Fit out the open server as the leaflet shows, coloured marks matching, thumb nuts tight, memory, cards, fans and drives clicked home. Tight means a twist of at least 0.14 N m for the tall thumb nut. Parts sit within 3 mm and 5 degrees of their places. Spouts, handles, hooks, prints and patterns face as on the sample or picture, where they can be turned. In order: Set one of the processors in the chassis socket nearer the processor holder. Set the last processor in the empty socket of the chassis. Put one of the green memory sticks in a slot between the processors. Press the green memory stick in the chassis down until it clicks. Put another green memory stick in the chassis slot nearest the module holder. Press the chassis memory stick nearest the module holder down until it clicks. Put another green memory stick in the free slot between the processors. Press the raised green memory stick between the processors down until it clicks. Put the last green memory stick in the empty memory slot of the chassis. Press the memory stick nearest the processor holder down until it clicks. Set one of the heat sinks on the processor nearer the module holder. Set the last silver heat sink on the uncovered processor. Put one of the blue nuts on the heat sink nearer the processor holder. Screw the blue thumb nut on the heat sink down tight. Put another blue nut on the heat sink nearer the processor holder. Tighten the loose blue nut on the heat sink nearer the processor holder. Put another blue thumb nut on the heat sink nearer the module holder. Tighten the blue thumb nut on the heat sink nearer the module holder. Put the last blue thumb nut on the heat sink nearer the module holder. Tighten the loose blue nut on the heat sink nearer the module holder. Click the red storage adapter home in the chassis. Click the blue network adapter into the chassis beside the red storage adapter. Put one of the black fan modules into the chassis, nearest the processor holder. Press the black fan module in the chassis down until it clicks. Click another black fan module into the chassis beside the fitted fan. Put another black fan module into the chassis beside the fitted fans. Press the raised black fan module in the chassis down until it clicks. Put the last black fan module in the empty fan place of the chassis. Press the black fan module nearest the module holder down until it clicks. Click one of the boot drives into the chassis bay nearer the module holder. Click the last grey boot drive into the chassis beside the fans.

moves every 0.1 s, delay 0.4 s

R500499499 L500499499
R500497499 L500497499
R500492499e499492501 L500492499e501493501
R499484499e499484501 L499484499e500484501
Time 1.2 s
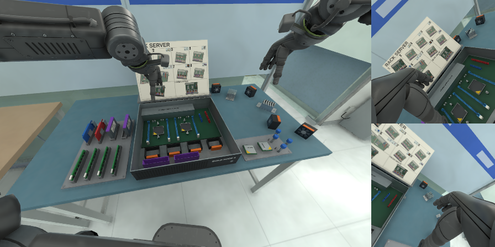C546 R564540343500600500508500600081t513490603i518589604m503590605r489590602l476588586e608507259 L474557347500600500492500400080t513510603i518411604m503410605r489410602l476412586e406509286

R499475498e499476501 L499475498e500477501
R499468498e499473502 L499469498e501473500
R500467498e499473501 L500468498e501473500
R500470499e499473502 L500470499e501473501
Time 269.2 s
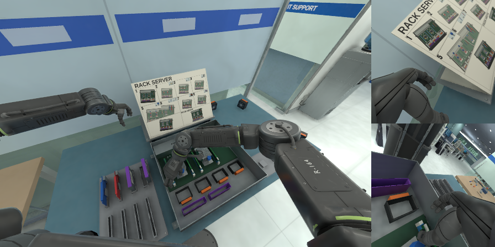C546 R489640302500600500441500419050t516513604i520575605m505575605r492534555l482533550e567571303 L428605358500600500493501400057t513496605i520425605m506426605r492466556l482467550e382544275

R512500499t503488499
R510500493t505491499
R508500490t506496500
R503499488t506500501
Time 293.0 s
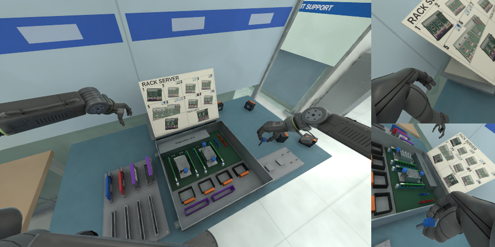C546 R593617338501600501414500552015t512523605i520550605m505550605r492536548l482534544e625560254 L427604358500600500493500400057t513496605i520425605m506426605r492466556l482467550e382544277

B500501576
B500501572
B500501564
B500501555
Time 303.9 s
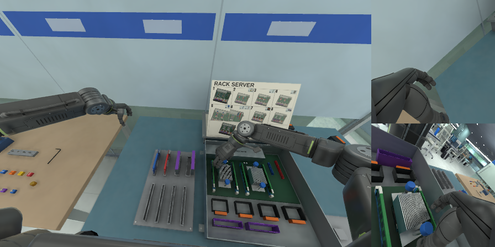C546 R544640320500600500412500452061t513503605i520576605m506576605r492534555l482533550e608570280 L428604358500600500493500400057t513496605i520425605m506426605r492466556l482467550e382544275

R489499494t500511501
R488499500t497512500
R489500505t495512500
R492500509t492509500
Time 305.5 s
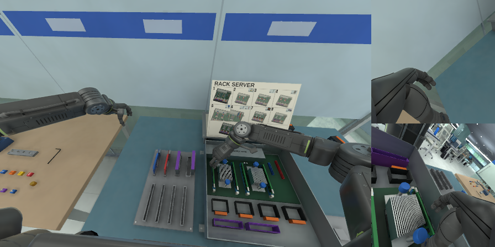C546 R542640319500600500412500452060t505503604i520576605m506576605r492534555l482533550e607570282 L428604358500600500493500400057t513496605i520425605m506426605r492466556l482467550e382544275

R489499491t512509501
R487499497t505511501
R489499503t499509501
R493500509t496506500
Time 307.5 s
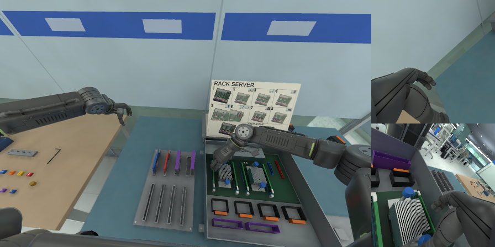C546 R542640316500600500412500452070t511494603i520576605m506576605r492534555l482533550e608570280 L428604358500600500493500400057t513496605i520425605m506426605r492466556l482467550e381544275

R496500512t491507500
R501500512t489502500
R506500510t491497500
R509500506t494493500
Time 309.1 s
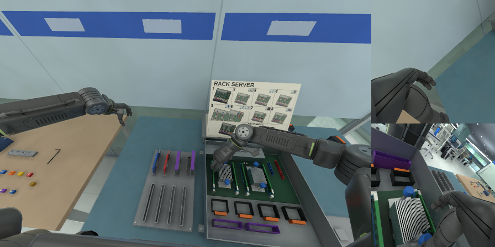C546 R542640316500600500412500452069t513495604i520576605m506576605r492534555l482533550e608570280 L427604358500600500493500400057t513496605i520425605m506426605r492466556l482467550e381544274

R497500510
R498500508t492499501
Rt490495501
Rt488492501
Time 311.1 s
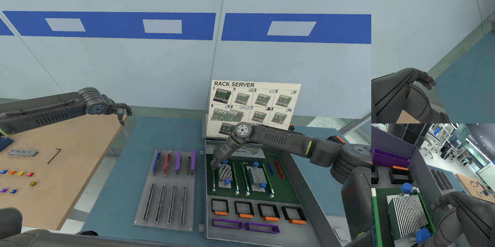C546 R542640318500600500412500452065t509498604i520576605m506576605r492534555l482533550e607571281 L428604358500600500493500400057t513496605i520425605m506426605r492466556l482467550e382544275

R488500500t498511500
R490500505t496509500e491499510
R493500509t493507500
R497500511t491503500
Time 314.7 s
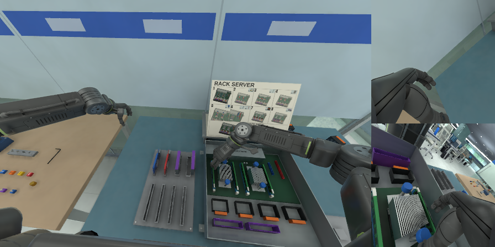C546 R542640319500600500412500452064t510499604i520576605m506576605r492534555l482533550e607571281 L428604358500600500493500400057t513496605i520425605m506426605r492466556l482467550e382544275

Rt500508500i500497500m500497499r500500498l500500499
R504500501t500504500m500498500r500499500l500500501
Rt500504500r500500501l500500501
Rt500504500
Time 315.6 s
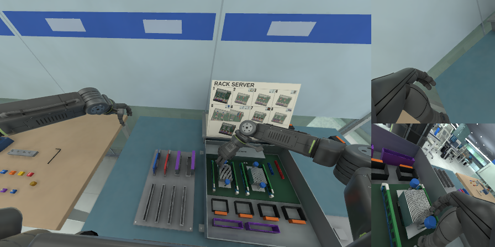C546 R548641322500600500412500452047t513508605i520568605m506567605r492534556l482533550e608570280 L428604358500600500493500400057t513496605i520425605m506426605r492466556l482467550e382544275

Rt500505500i500495500m500495500
Ri500495500m500495500
Rt500505500i500495500m500495500
Rt500505500i500495500m500495500
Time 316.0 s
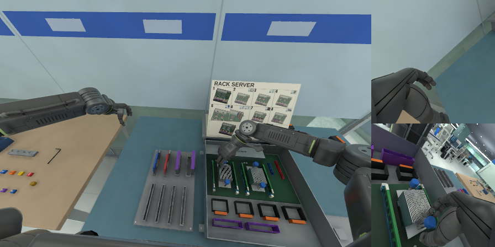C546 R548641322500600500412500452038t513513605i520563605m506562605r492534556l482533550e608570280 L428604358500600500493500400057t513496605i520425605m506426605r492466556l482467550e382544275

Rt500505500i500495500m500495500
Rt500505500i500495500m500495500
Rt500505500i500495500m500495500
Rt500505500m500500499
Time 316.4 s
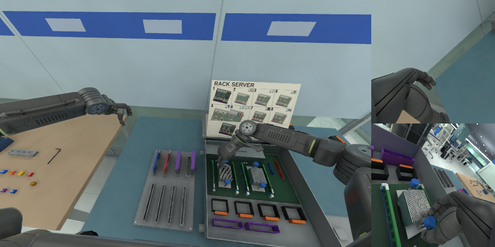C546 R548641322500600500412500452026t513518605i520556605m506556605r492534556l482533550e608570280 L428604358500600500493500400057t513496605i520425605m506426605r492466556l482467550e382544275

Rt500502499i500498499m500498499
Rt501517494i499491496m499491496r500500498l500500499
Rt503529487i498485494m499485493l501500498
Rt503527488r500500497
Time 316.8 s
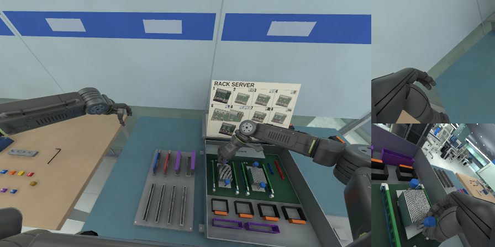C546 R548641322500600500412500452016t513523605i520552606m506552606r492534556l482533550e609570280 L428604358500600500493500400057t513496605i520425605m506426605r492466556l482467550e382544275

Rt503526489l501500498
Rr500500498l500500498
Rr500500498l500500498
Rr500500498l500500498
hold
Rr499500498l500500498
hold
Ri496486494r500500498l500501498
Rr500497503
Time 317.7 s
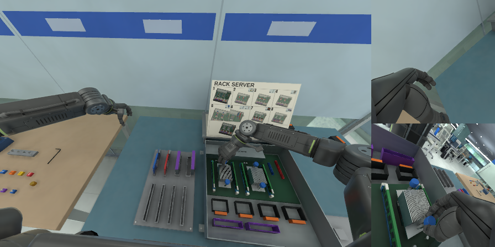C546 R548641322500600500412500452012t513526604i521550605m506551605r492534551l482533546e608570280 L428604358500600500493500400057t513496605i520425605m506426605r492466556l482467550e382544275

hold
Rr500497504
Rr500497504
hold
Rr500498503
hold
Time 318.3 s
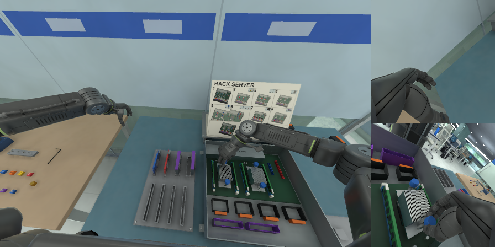C546 R548641322500600500412500452013t513526604i520550605m506551605r492531552l482534544e608570280 L428604358500600500493500400057t513496605i520425605m506426605r492466556l482467550e382544275

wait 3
R501499499500515500500
R501499499500531500500
R501499499500543500500
R501499499500546500500e520492477
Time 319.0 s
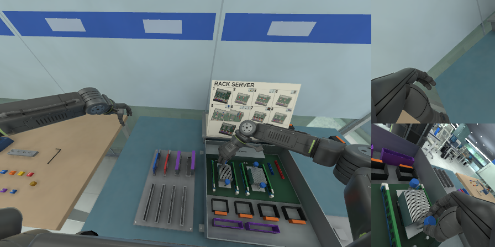C546 R548641322500600500412500452013t513526604i520550605m506551605r492528557l482534544e608570280 L428604358500600500493500400057t513496605i520425605m506426605r492466556l482467550e382544275

R501500500501547500500
R501500500501548500500
R501499500501548500500
R501499500500547500500
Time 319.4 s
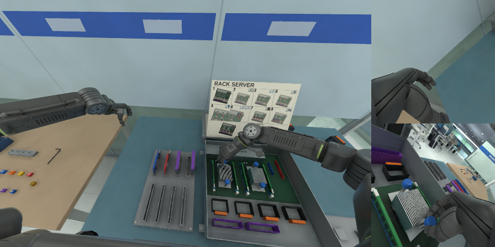C546 R548641322501600500402500478012t510526604i520550605m506552605r492528557l482534544e613570276 L428604358500600500493500400057t513496605i520425605m506426605r492466556l482467550e382544275

R501499500500547501500
R501499500501547501500
R502499501502548500500
R502499501502548500500
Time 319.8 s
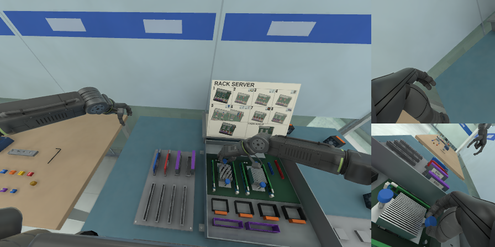C546 R549641322501600499406502533012t507527603i521549605m506553605r492528557l482534544e619566269 L428604359500600501493501400057t513496605i520425605m506426605r492466556l482467550e382544275

R503499501502549500500
R503498501502546500500e489520507
R504498501501534499500i497491496
Ri498493496m498483492
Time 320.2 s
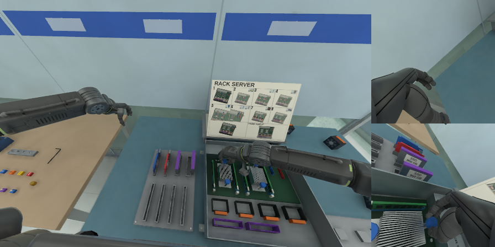C546 R548641321500600498436501577010t503528603i520547604m507554605r492528557l482534544e620569264 L428604358500600500493500400057t513496605i520425605m506426605r492466556l482467550e382544275

Rt517521492i498495497
R505498501i498496498
hold
Rt513516495i498495498m497487494
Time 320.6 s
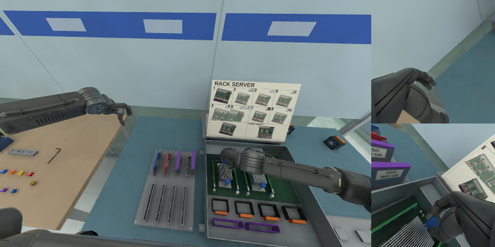C546 R548641321499600500482500598007t500529602i520544603m507554606r492528557l482534544e618576265 L428604358500600500493500400057t513496605i520425605m506426605r492466556l482467550e382544275

Rt505506499i500498499m498495498
Rt500499500i500500499m500501500
Rt500499500i500501500m500501500
Rt500498500i500501500m500502500
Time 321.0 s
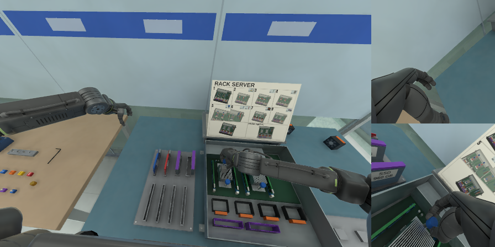C546 R548641321500600500487500599008t500529602i520546604m509554606r492528557l482534544e617577265 L428604358500600500493500400057t513496605i520425605m506426605r492466556l482467550e382544275

Rt500498500i500501500m500502500
Rt502494501i500505500m500505500r500501500l500500501
Rt507492501i501511500m499505499r500503500l500499503
Rt509493502i499512501m498503500r500504500l500499504
Rt508496502i498508501m497501500l500499504
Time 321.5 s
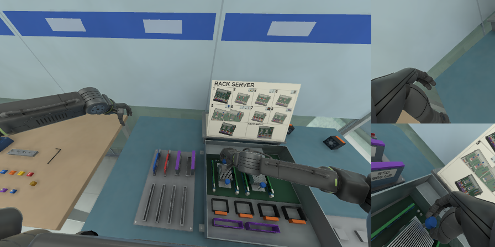C546 R548640322500600500488500599013t500527602i521549604m509557606r492528557l482534544e617577265 L428604358500600500493500400057t513496605i520425605m506426605r492466556l482467550e382544275

Rt506498501i498502501l500500503
Rr500501500
Rr500502499l500500501
hold
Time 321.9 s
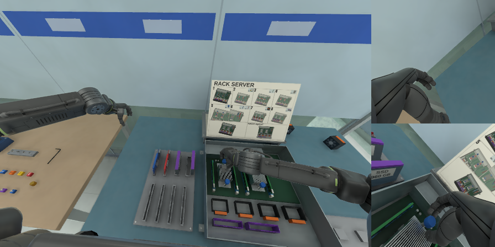C546 R548640322500600500488500599029t508519604i521560605m507561606r492531556l482533547e617577265 L428604358500600500493500400057t513496605i520425605m506426605r492466556l482467550e382544275

Rl500500501
hold
R500498499
R500493499
R500487499
R501481499
R501479499
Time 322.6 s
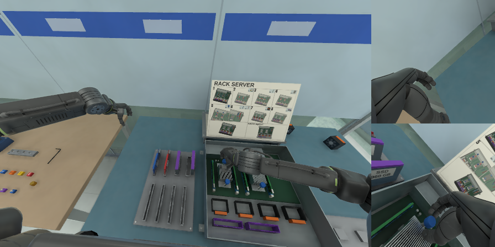C546 R548640322500600500488500599031t512518604i520561605m505561606r492533556l482533550e617577265 L428604358500600500493500400057t513496605i520425605m506426605r492466556l482467550e382544275

R501484499
R500491499
hold
hold
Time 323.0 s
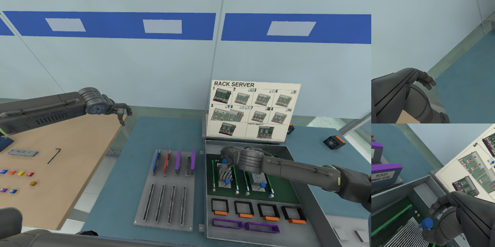C546 R548637322500600500488500599031t512518604i520561605m505561606r492533556l482533550e617575265 L428604358500600500493500400057t513496605i520425605m506426605r492466556l482467550e382544275

hold
R491491499500495500500t501504500i500494500m500494499
R479483500500488500500
R459479501500477500500t500504500i500495500m500494500
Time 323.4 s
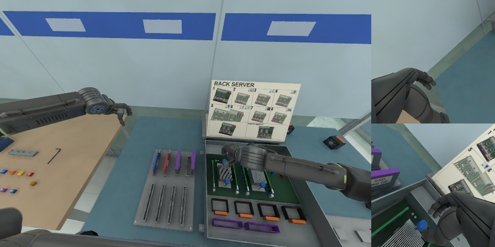C546 R548633322500600500488500599031t512518604i520561605m505561606r492533556l482533550e618574265 L428604358500600500493500400057t513496605i520425605m506426605r492466556l482467550e382544275

R442482502500468501500t500504500m500497500
R429487503500462501500i500497499e469499542
R424492503500459501500t501513497i499493498m500494498r500500498l500500498e462498546
R423496503501458500500t500501500i500499500m500499500r500501500l500499500e454496548
R422498503501457501500i500502501m500501501e450495546
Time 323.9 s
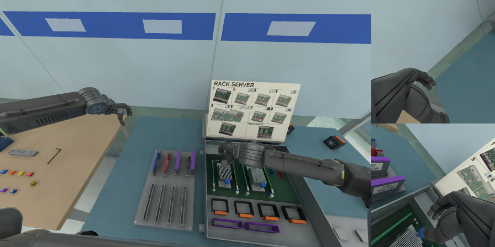C546 R542629322501600499476501597021t513522604i520555606m505556605r492533556l482533550e616573269 L428604358500600500493500400057t513496605i520425605m506426605r492466556l482467550e382544275

R422501503501457501500m500503501r500500501l500500501e443494544
R423503503500458501500i500502500
R427508503500460501500
R433513502500464501500
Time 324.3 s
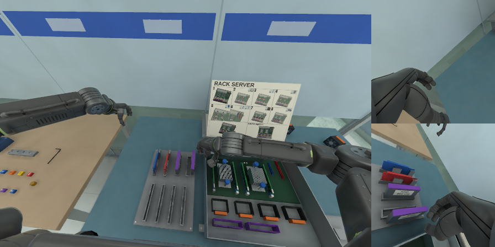C546 R517626323501600499435501576008t513530603i519550604m505551604r492534555l482533549e604573284 L428604358500600500493500400057t513496605i520425605m506426605r492466556l482467550e382544275

R449518501500472502500
R466521500501481502500
R484516500501490501500
R494509499
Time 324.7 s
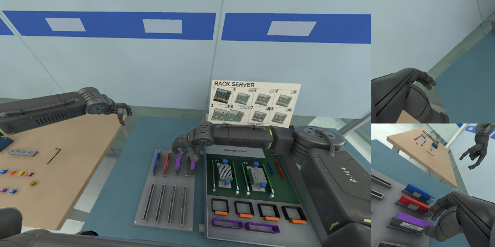C546 R491627325501600500407501536017t513525604i520554605m505554605r492534556l482533550e584570298 L428604358500600500493500400057t513496605i520425605m506426605r492466556l482467550e382544275

hold
hold
hold
R501509499
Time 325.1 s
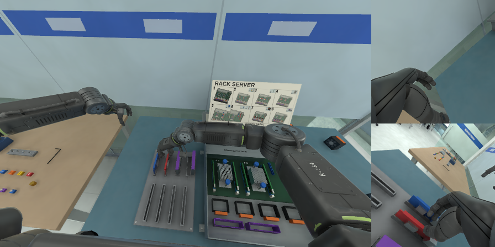C546 R477633325500600500400500509017t513525604i520554605m505554605r492534556l482533550e570574301 L428604358500600500493500400057t513496605i520425605m506426605r492466556l482467550e382544275

R502518499500501501500
R502524499
R502523499
R501515499
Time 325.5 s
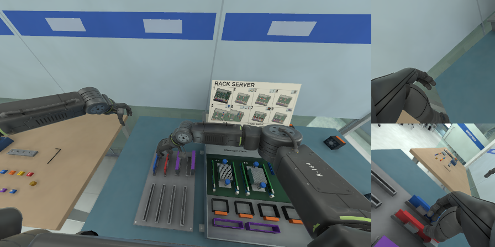C546 R476634325500600500400500508017t512525604i520554605m505554605r492534556l482533550e569575301 L428604358500600500493500400057t513496605i520425605m506426605r492466556l482467550e382544275

hold
hold
hold
Rt500502500i500498500m500497500
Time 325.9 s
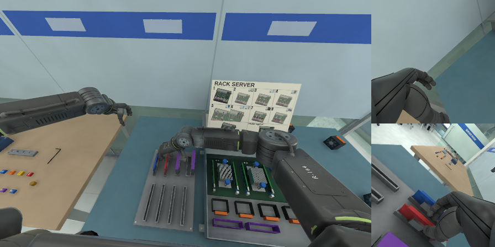C546 R477642325499600500400499509017t512525604i520554605m505554605r492534556l482533550e568579300 L428604358500600500493500400057t513496605i520425605m506426605r492466556l482467550e382544275

R502499499500500499500t500505500i500496500m500495500
Ri500496500m500495500
Rt500504500i500496500m500495500
Rt500504500i500496500m500495500
Rt500502500i500495500
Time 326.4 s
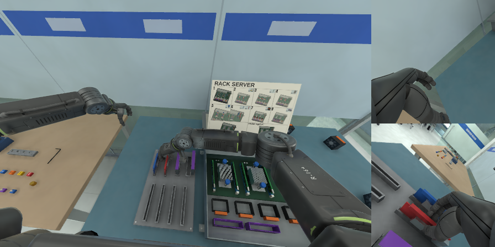C546 R477643325499600500400499509015t513526604i520553605m505553605r492534556l482533550e568580300 L428604358500600500493500400057t513496605i520425605m506426605r492466556l482467550e382544275

Rt500499500i500495500m500500499
Rt501510496i499496498m499494497r500500499
Rt504529486i497488494m499486492r500500498l501500498
Rt507541472i495480488m498478486r500500497
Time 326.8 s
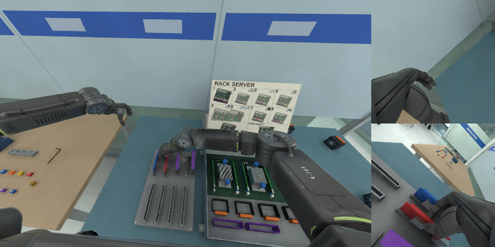C546 R477643325500600500400500509006t513530605i520548605m506548606r492534556l482533550e567580300 L428604358500600500493500400057t513496605i520425605m506426605r492466556l482467550e382544275

Rt508543469i495478487m497477485l501500498
Rt507542469r500500498l500500498
Rr500500498l500500498
Rr500495502
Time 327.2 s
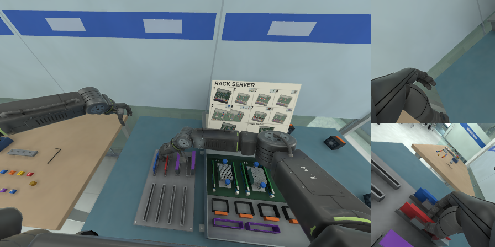C546 R477643325500600500400500509003t513532604i519547605m507547605r492534554l482533549e567580300 L428604358500600500493500400057t513496605i520425605m506426605r492466556l482467550e382544275

hold
Rr500496504
R501499499r500498502
hold
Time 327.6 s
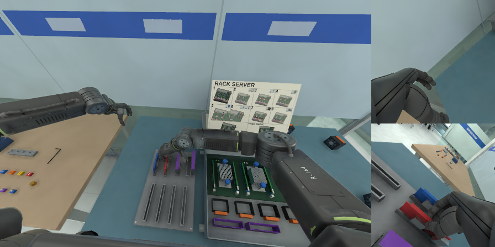C546 R477643325500600500400500509002t513532604i520546605m505546605r492533552l482533547e568580300 L428604358500600500493500400057t513496605i520425605m506426605r492466556l482467550e382544275

hold
hold
hold
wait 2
R501486499e502490503
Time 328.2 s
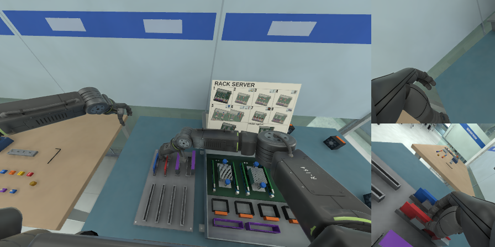C546 R477643325500600500400500509002t513532604i520546605m505546605r492528556l483533546e567580300 L428604358500600500493500400057t513496605i520425605m506426605r492466556l482467550e382544275

R502471499e504481506
R508453498
R515444498
R528443497
R541449496
R554461496
R562471495e554482479
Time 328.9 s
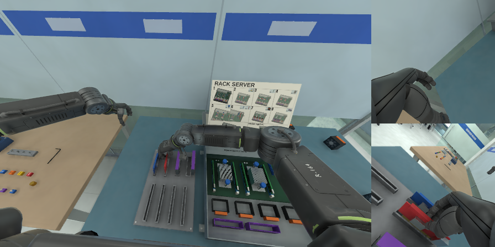C546 R478635325500600500400500509002t513532604i520546605m505546605r492528556l483533546e569575301 L428604358500600500493500400057t513496605i520425605m506426605r492466556l482467550e382544275

R567482495e555487473
R569489495e552491469
R569495495e550497464
R570498495e547497461
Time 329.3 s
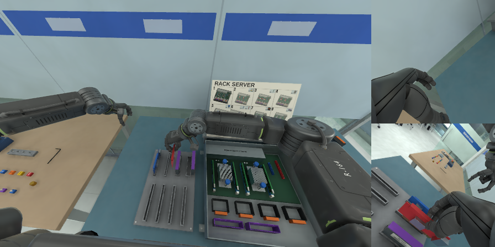C546 R489618325500600501400500509002t512532604i520546605m505546605r492528556l483533546e583566300 L428604358500600500493500400057t513496605i520425605m506426605r492466556l482467550e382544275

R570500495
R570500495
R570500495
R571500495
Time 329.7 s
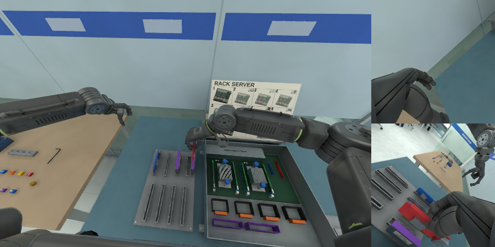C546 R512613324500600501400500509002t512532604i520546605m505546605r492528556l483533546e601562289 L428604358500600500493500400057t513496605i520425605m506426605r492466556l482467550e382544275

R571500495
R570500495
R570501495e518493464
R570501496e515491467
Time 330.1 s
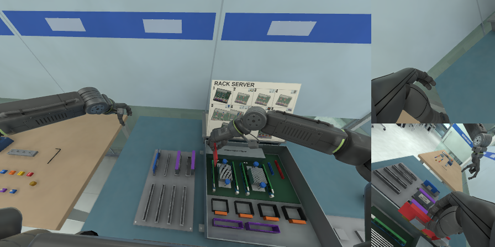C546 R535613322500600500400500509002t512532604i520546605m505547605r492528556l483533546e615561275 L428604358500600500493500400057t513496605i520425605m506426605r492466556l482467550e382544275

R570500496
R570500495
R570500495
R570502495
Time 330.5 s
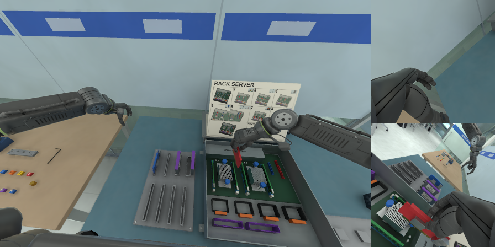C546 R559613321500600500400500509002t512532604i520546605m505547605r492528556l483533546e623560261 L428604358500600500493500400057t513496605i520425605m506426605r492466556l482467550e382544275

R569505495
R568510495
R566518496
R561528496
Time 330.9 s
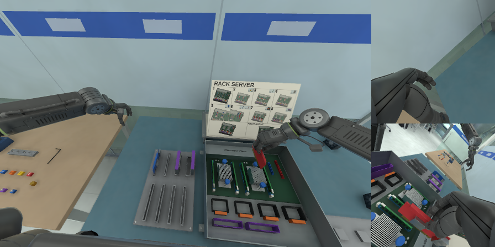C546 R583613320500600500400500509002t512532604i520546605m505547605r492528556l483533546e627558251 L428604358500600500493500400057t513496605i520425605m506426605r492466556l482467550e382544275

R551539496
R538547496e494514517
R523546497
R512539498
